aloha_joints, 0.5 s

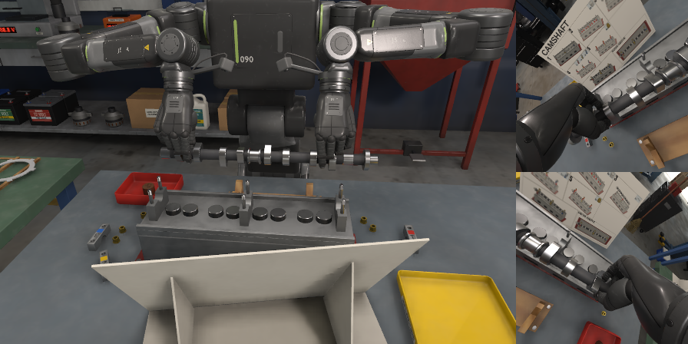R joints 82 44 -81 128 63 -92 80, 381 -125 209, -21 0 -98, 98 1 -21, 4, tips 16 34 123, 16 60 125, 7 45 62, -10 43 56, -22 41 51. L joints 94 52 -94 130 66 -83 80, 378 164 210, -21 0 -98, -98 -1 21, 5, tips 16 -32 124, 16 -60 126, 7 -45 63, -10 -43 56, -22 -41 51. Torso joints 342. Base. Camera 1079 128 582, -86 -13 -50, -13 99 -2
[1.640, 0.908, -1.634, 2.269, 1.155, -1.452, 1.403, 0.06, 0.016, -0.032, 0.124, 0.016, -0.060, 0.126, 0.007, -0.045, 0.063, -0.010, -0.043, 0.056, -0.022, -0.041, 0.051, 1.439, 0.771, -1.411, 2.227, 1.094, -1.610, 1.404, 0.04, 0.016, 0.034, 0.123, 0.016, 0.060, 0.125, 0.007, 0.045, 0.062, -0.010, 0.043, 0.056, -0.022, 0.041, 0.051, 0.342, 0.000, 0.000, 0.000]

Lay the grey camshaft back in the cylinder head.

[1.556, 0.840, -1.695, 2.176, 0.829, -1.353, 1.461, 0.00, 0.019, -0.064, 0.109, 0.023, -0.024, 0.107, 0.007, -0.045, 0.063, -0.010, -0.043, 0.056, -0.021, -0.041, 0.051, 1.371, 0.794, -1.486, 2.155, 0.779, -1.456, 1.371, 0.00, 0.019, 0.064, 0.109, 0.022, 0.027, 0.108, 0.007, 0.045, 0.062, -0.011, 0.044, 0.055, -0.022, 0.041, 0.051, 0.342, 0.000, 0.000, 0.000]
